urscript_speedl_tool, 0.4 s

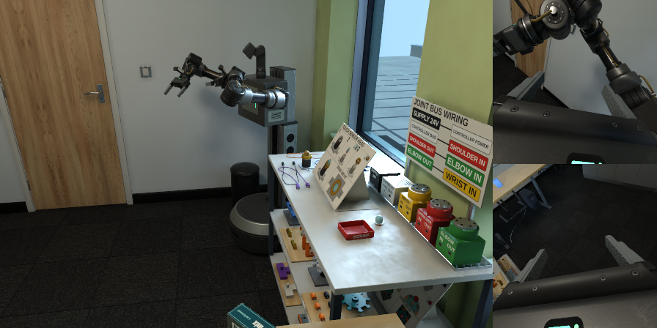R -468 471 2332, -49 57 -66, -80 0 60, 110. L -205 413 2390, -59 18 79, 78 -12 61, 110. Base. Camera 1601, -1 38 93, 100 2 0

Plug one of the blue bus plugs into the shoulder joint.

speedl(in_tool([-0.003, 0.005, -0.002, 0.00, 0.00, 0.00]), a=5) # right
rq_move(0) # right
speedl(in_tool([0.000, 0.002, 0.003, 0.00, 0.00, 0.00]), a=5) # left
rq_move(0) # left
set_base([-0.001, 0.000, 0.077])
